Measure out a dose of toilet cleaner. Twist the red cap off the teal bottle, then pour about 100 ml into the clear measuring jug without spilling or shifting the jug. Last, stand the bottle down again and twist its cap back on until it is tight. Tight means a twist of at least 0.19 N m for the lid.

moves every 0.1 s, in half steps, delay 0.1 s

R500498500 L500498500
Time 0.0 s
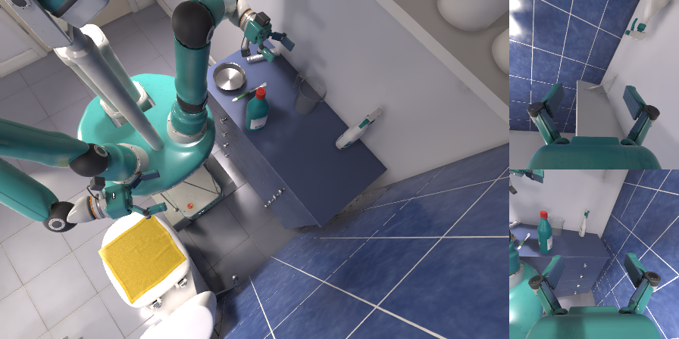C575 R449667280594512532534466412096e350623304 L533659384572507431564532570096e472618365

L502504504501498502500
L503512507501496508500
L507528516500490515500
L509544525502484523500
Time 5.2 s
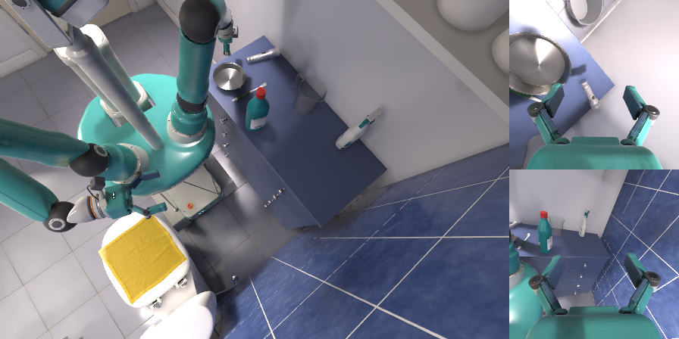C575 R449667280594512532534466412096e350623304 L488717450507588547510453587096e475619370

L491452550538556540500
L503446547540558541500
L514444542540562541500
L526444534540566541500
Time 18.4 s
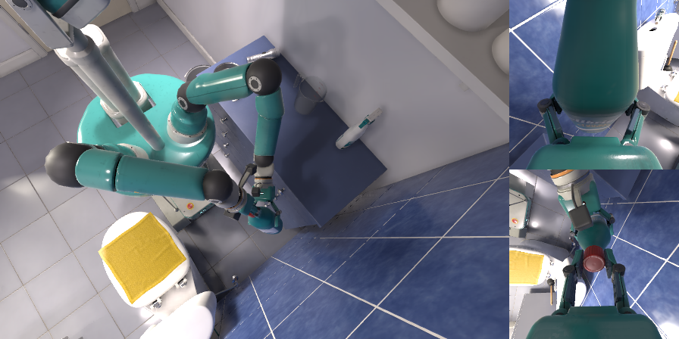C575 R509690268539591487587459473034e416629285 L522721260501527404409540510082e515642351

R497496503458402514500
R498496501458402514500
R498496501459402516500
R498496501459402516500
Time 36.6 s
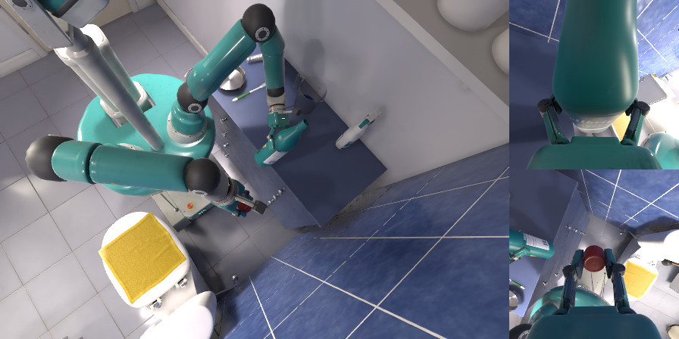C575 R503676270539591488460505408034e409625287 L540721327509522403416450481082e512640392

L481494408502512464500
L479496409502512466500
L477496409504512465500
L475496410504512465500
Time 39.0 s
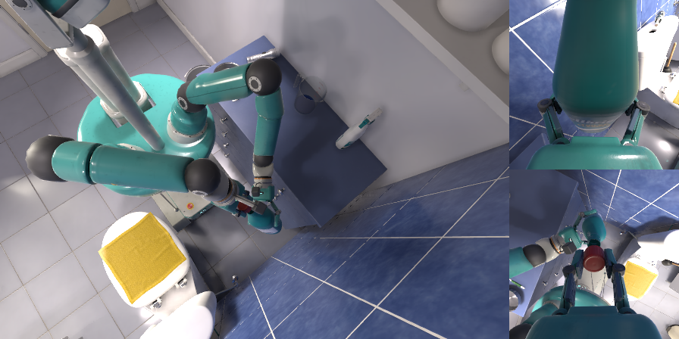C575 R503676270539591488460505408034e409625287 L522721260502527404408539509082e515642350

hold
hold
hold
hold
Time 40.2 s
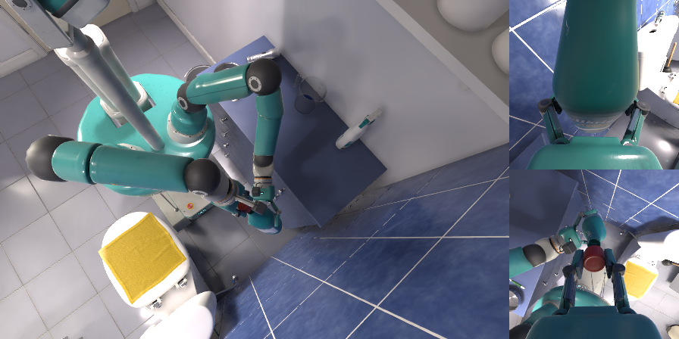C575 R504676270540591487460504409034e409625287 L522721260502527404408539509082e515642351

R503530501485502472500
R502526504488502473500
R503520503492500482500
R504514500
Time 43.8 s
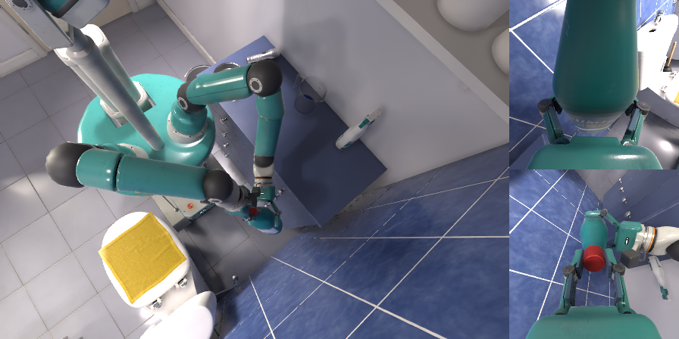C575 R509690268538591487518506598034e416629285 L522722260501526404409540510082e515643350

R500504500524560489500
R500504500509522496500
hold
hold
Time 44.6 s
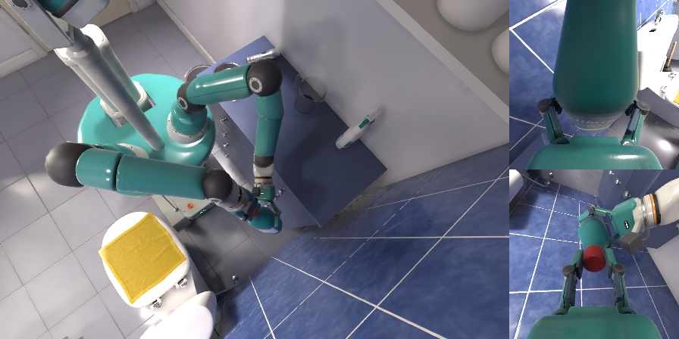C575 R510690268539591487551491585037e416629285 L522721260501527404409539510082e515643350

R498498501500500500500
hold
hold
hold
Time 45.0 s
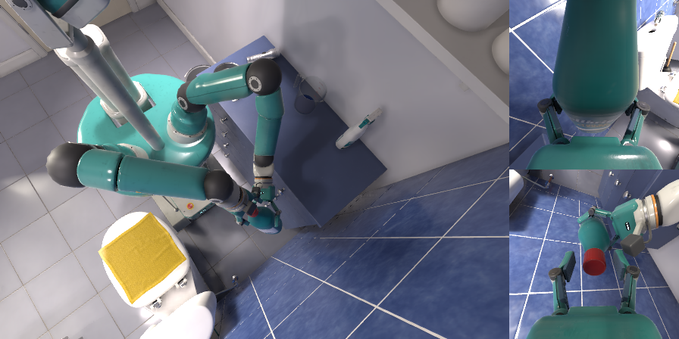C575 R510691268539591487552491585064e416629285 L522721260501527404408539510082e515642351

R499494503
R495486504
R489476505
R476466504
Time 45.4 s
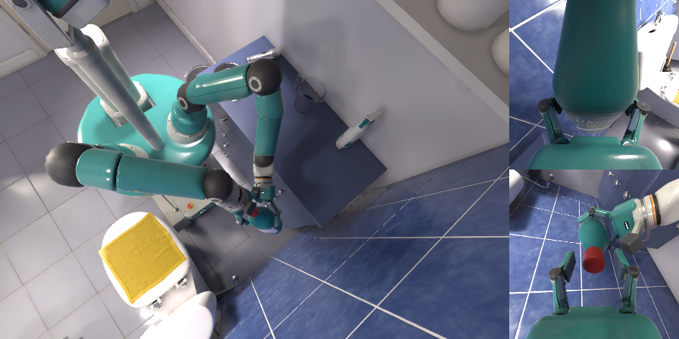C575 R509689268539591487552491585064e416629285 L522721260501527404408539510082e515642351

R462458504 L500494504
R443454499 L506494513500498500500
R426456496 L513496525500494500500
R408464490 L526496543499490503500
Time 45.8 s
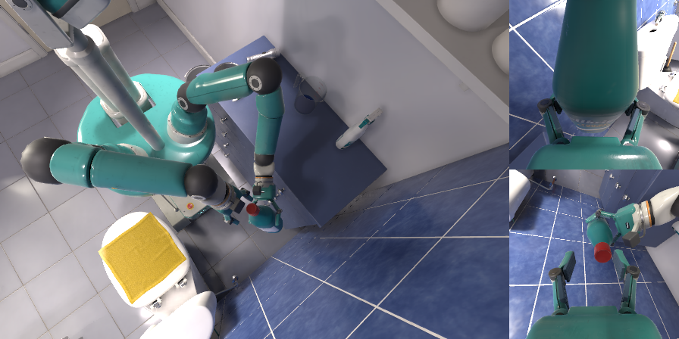C575 R500681268539591487552490585064e408625286 L523721262502527404408539509082e515642351

R399474486 L538496560499488507500
R408480486 L549498577500484509500
R424482488 L557500589500480511500
R446488491 L563500592499476512500
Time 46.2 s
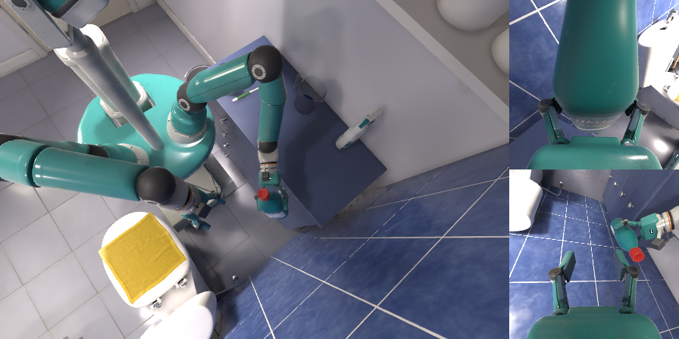C575 R482676265539591487551490585064e388621286 L530722273509527404406534501082e516641360

R465492496 L563500592499476512500
R482496499 L561500593499474513500
R494496501 L561500593500472515500
L563500592498470516500
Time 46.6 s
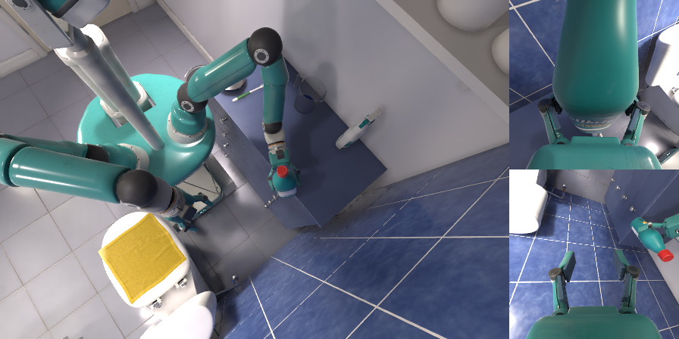C575 R473675264539591487552490585064e380620286 L545723296525529408405523481082e516640372

L563500592498468516500
L562500591499466518500
L560500590499466518500
L555502585501468517500
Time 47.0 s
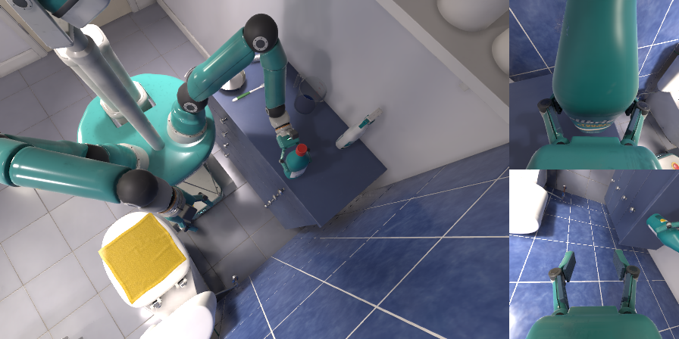C575 R474675264539591487552490585064e381620286 L558724316542532415410510459082e513638382

L552506578500470515500
L540512561499476513500
L528518542500482509500
L515520524500488504500
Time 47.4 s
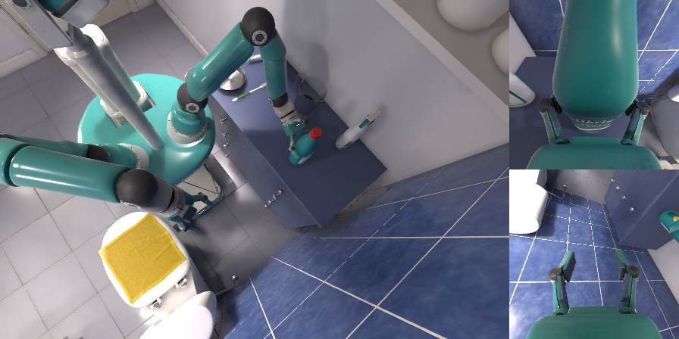C575 R474675264539591487552491585064e381620286 L568726331554537425419501442082e511638387

L507518510
L502512505501498502500
L499506503
L498500501
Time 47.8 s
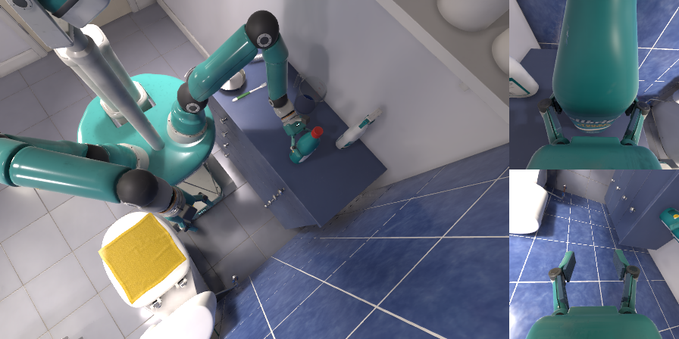C575 R474675264539591487552491585064e381620286 L570730334557538427421500439082e514641387

hold
hold
hold
hold
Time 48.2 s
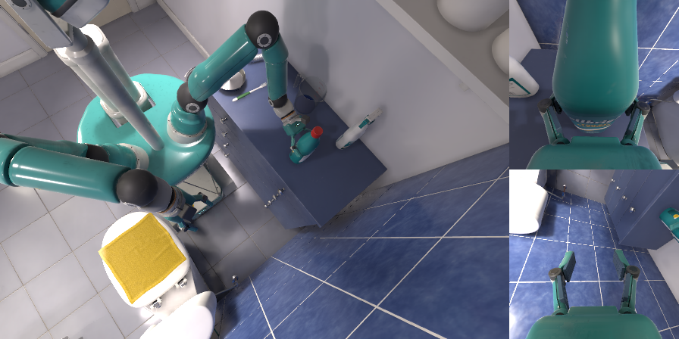C575 R473675264539591487552491585064e381620286 L570730334557538427421500439082e514641387

R502498499
hold
hold
hold
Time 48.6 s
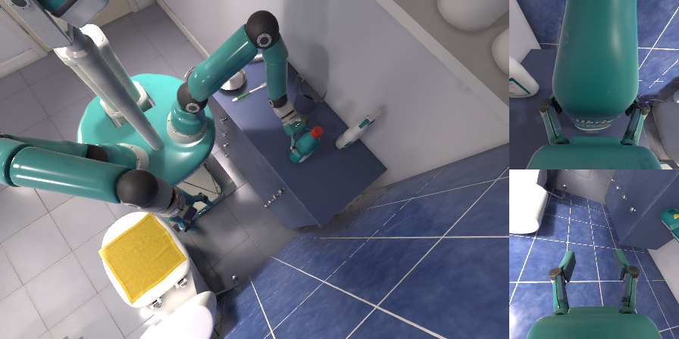C575 R474675263539591487552491585064e381620286 L569731334557538427421500439082e514641387

hold
hold
L500502500501500502514
hold
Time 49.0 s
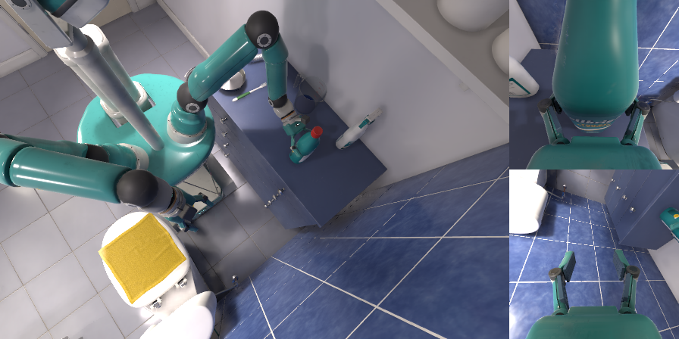C575 R474675263539591487552491585064e381620286 L569731334557538427421500439082e514641387

hold
hold
L498492501502500499500
L497474503512498497500
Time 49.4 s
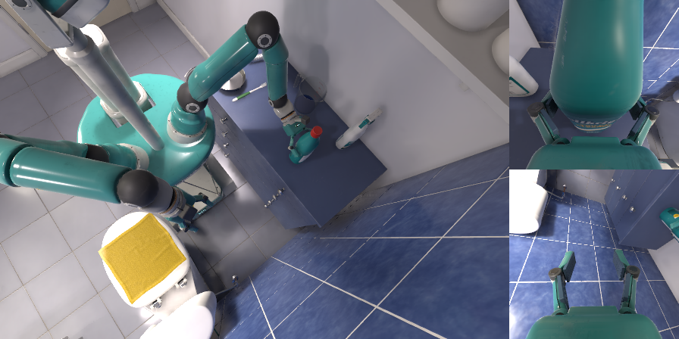C575 R474675263539591487552491585064e381620286 L570731334557539427421500439096e515641387

L495456509524494494500
L493448510530494493500
L493446510531494495500
L494446511530492498500
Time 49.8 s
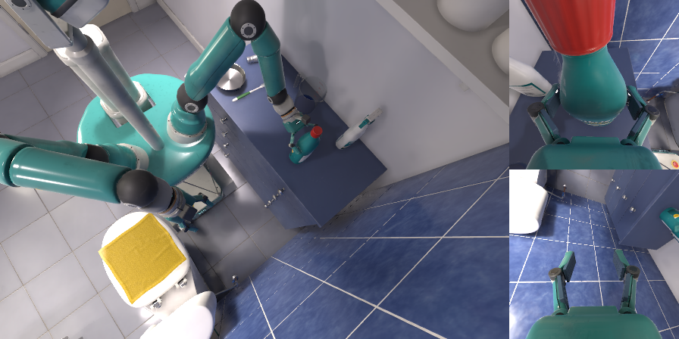C575 R474675263539591487552491585064e381620286 L569722335561548437424514437096e504632386

L494444511530492500500
L494442511531492501500
L496440511530492504500
L496440506529492511500
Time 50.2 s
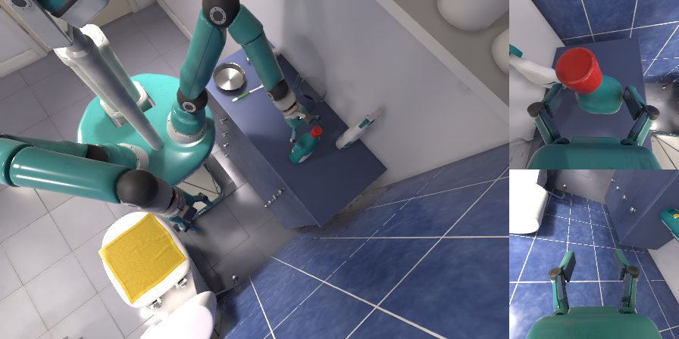C575 R474675263539591487552491585064e381620286 L567710338564561453427528437096e487624387

L498440505530492517500
L501440506526490524500
L500446504519490529500
L498460501514494531500
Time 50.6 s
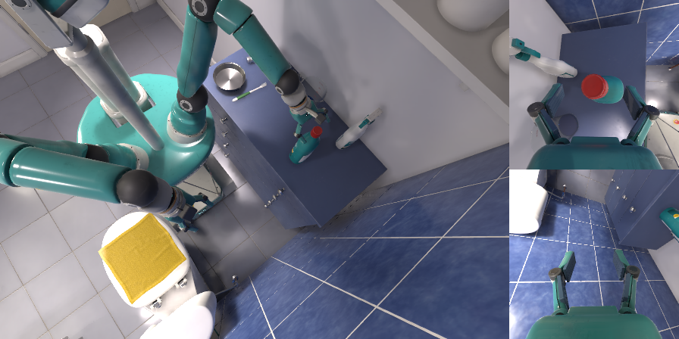C575 R474675263539591487552491585064e381620286 L567697339556577471427530438096e478622389

L497474499512496532466
L499488498510496533500
L501498497508498534500
L503502497512500532500
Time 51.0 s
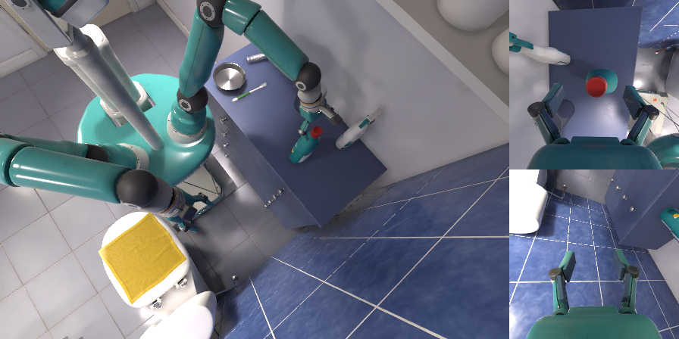C575 R474675263539591487552491585064e381620286 L567693338537590479424516438093e484623386

L501500497517500529500
L500498496519500529500
L500498496519500529500
L501500497519500529500
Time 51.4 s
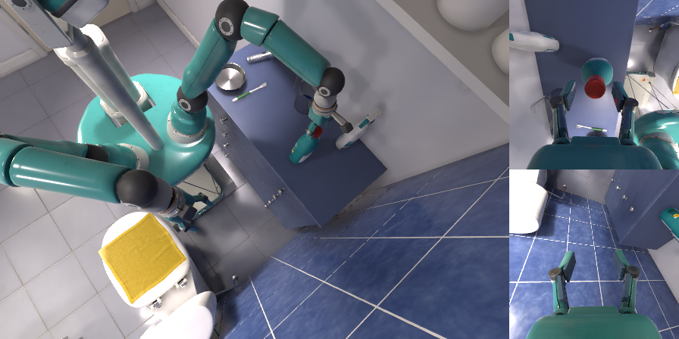C575 R474675263539591487552491585064e381620286 L567693337515598490421506439062e495626379

L501500497518498525500
L501500497511498515500
L500498500
hold
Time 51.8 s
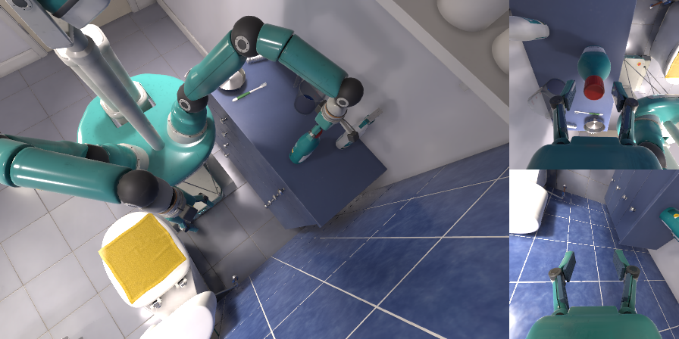C575 R474675263539591487552491585064e381620286 L568693336500600500421500439062e505631372

L499496503500500500500
hold
hold
hold
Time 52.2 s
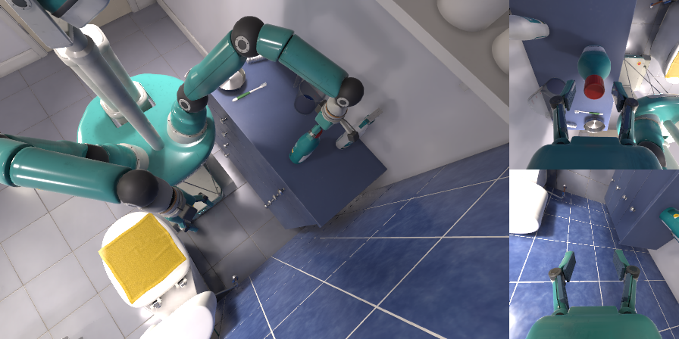C575 R474675263539591487552491585064e381620286 L568693336500600500421500439062e505631372

L497500503500500500482
L495502504500500500460
L497502503500500500460
L499500503500500500460
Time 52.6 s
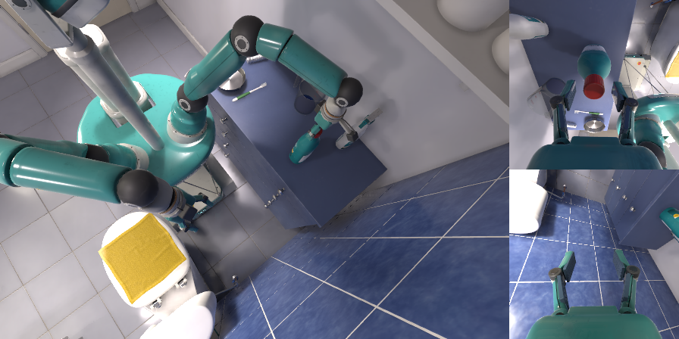C575 R474675263539591487552491585064e381620286 L567694337500600500421500439059e505631372

L501498502500500500460
L500498500500500500460
L500498500500500500490
L498498501500500500490
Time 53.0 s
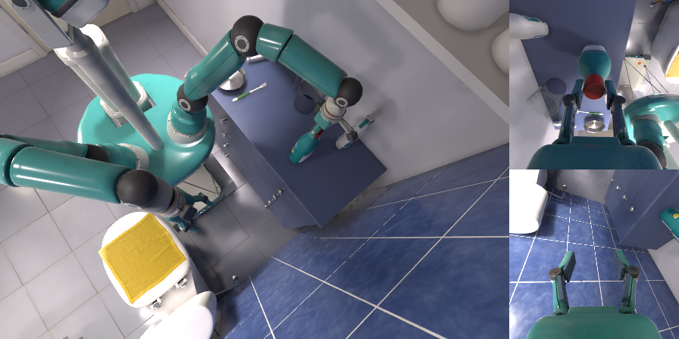C575 R474675263539591487552491585064e381620286 L567694337500600500421500439034e505631372

L500506500500500500490
L500514500500506500500
R500498500 L500514500500534500500
L500516500500564500500
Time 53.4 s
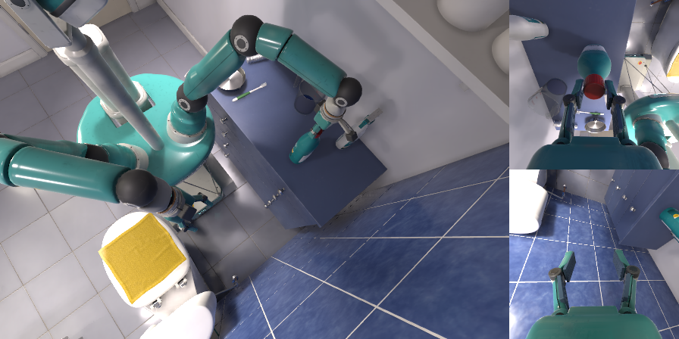C575 R473675264539591487552490585064e381620286 L567694337500600500418500442034e505631372

L500516500500578500500
L500516500500582500500
L500516500501582502500
L500516500501580502500
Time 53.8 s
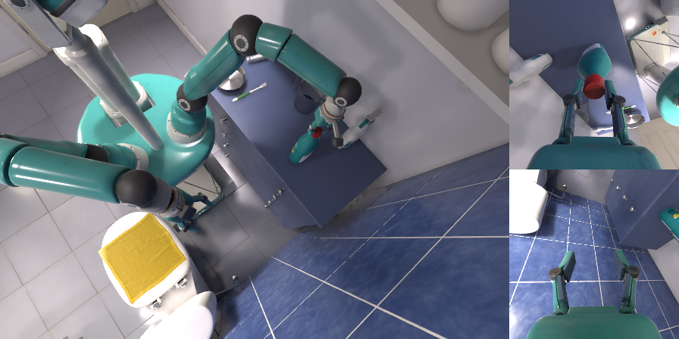C575 R473675263539591487552491585064e381620286 L567694337500600500400500495034e505631372

L500520500500564500500
L500524500500548500500
L500526500503540501500
L500528500503538501500
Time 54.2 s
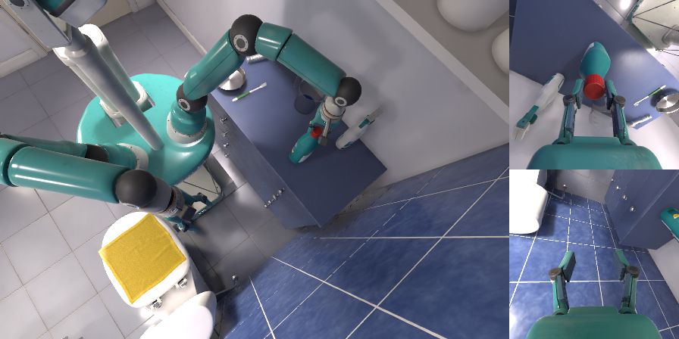C575 R473675263539591487552490585064e381620286 L567694337501600499407501538034e505631372

L500530500501536502500
L500532500501536502500
L500532500503536503500
L500534500503536503500
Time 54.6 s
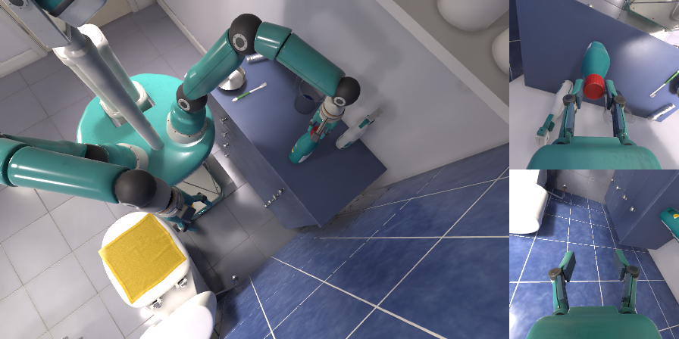C575 R473675263539591487552490585064e381620286 L567694337502600499420502560034e504631372

L500534500503534503500
L500532500502530504500
L500532500502520504500
hold
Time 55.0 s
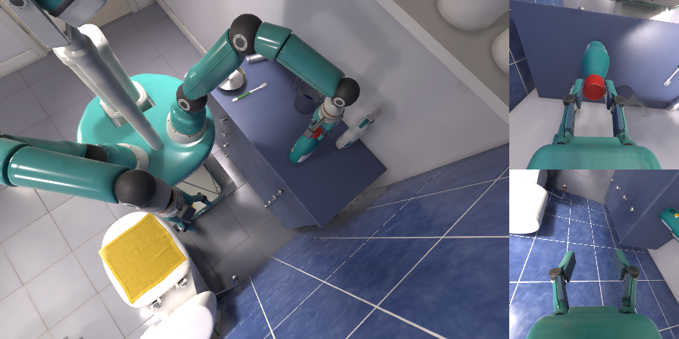C575 R473675263539591487552490585064e381620286 L567695337502600499434502575034e504631372

hold
L500514500
L500500500502502504526
L498496501
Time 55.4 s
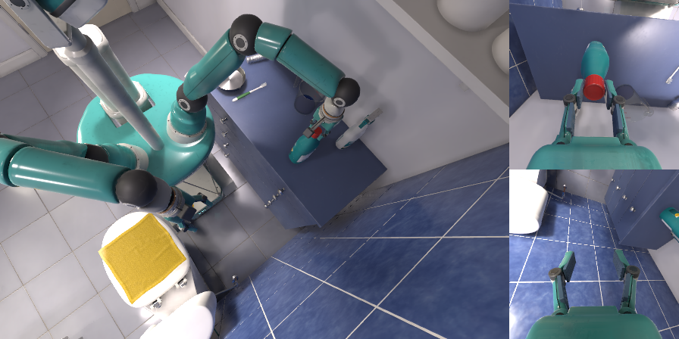C575 R473675263539591487552491585064e381620286 L567695337501600499436501576034e504631372

hold
hold
hold
hold
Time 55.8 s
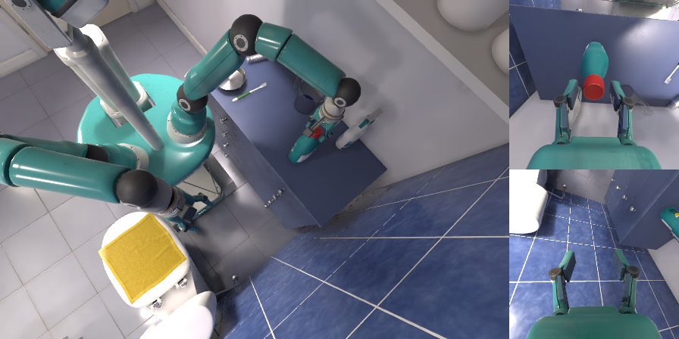C575 R474675263539591487552491585064e381620286 L567694337500600500436500577059e504631372

L500496500500500500536
L496486502
L489474505
L472462510499500494500
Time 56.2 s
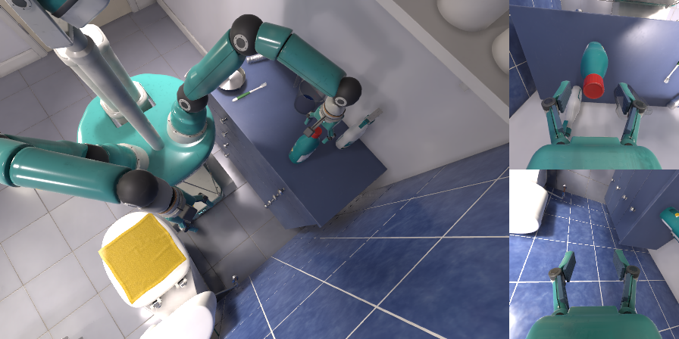C575 R474675263539591487552491585064e381620286 L566693337500600500436500577082e504631372

L452456515496500486500
L427458524492500477500
L413466530490500472500
L409474532491500469500
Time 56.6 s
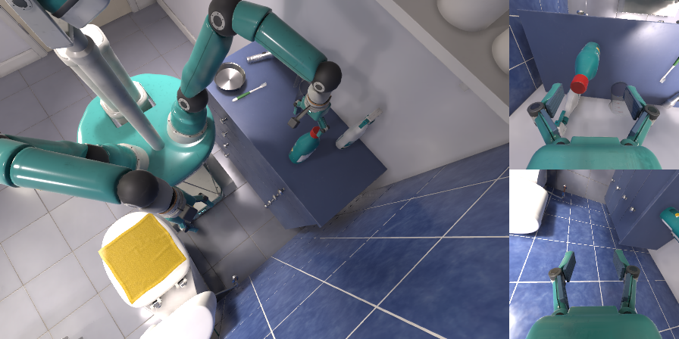C575 R474675263538591487552491585064e381620286 L554685341513599496436511576096e491624381

L415480529492500473500
L435486520494500481500
L460492513494500487500
L481496506
